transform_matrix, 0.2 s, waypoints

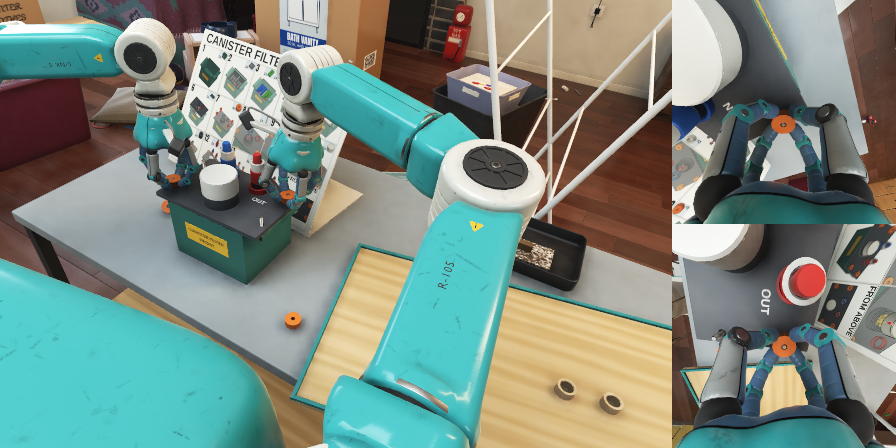R 526 -25 136, 3 17 -98, 69 -71 -11, 20, tips 0 -17 122, 17 0 123, 0 16 122, -16 0 122. L 486 169 135, 0 0 -100, -99 -11 0, 20, tips 0 16 122, 17 0 122, 0 -17 122, -16 0 122. Base. Camera -12 -280 566, 74 23 -63, 35 -94 6
right matrix: 0.720 0.693 0.027 0.526 0.680 -0.713 0.172 -0.025 0.139 -0.106 -0.985 0.136; gripper: 0.020; thumb: 0.000 -0.017 0.122; index: 0.017 0.000 0.123; middle: 0.000 0.016 0.122; ring: -0.016 0.000 0.122
left matrix: 0.105 -0.994 -0.002 0.486 -0.994 -0.105 0.002 0.169 -0.002 0.002 -1.000 0.135; gripper: 0.020; thumb: 0.000 0.016 0.122; index: 0.017 0.000 0.122; middle: 0.000 -0.017 0.122; ring: -0.016 0.000 0.122
base: 0.000 0.000 0.000

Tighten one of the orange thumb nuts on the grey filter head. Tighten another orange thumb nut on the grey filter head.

right matrix: 0.959 0.283 0.025 0.527 0.275 -0.945 0.178 -0.024 0.074 -0.164 -0.984 0.135; gripper: 0.005; thumb: 0.000 -0.011 0.119; index: 0.005 0.000 0.117; middle: 0.001 0.006 0.118; ring: -0.007 0.000 0.119
left matrix: -0.358 -0.934 -0.002 0.486 -0.934 0.358 0.003 0.170 -0.002 0.003 -1.000 0.135; gripper: 0.005; thumb: 0.000 0.008 0.118; index: 0.006 0.000 0.117; middle: 0.000 -0.006 0.117; ring: -0.004 0.000 0.117
